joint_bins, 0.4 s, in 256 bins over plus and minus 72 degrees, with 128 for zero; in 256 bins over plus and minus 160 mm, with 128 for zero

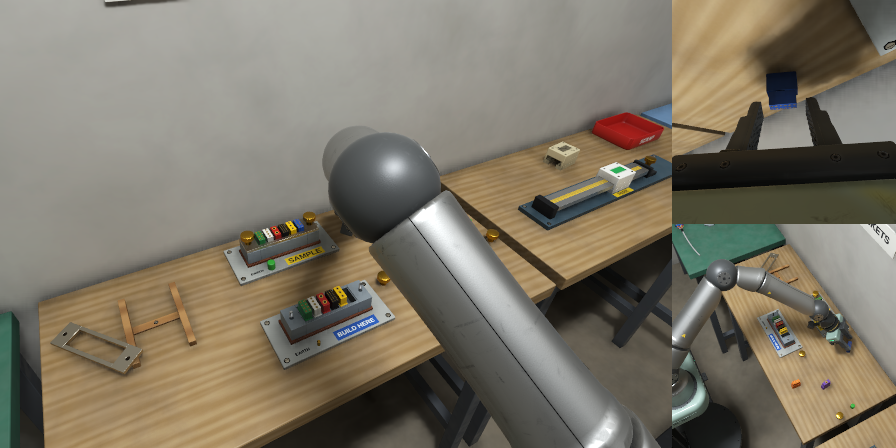R joints -23 52 -44 90 30 19 16, 717 -140 52, 46 -39 -80, 64 77 0, 44. Torso joints 495. Camera 83 303 632, 66 -40 -64, -49 -87 3

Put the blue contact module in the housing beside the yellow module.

129 129 130 128 129 126 127 85 128
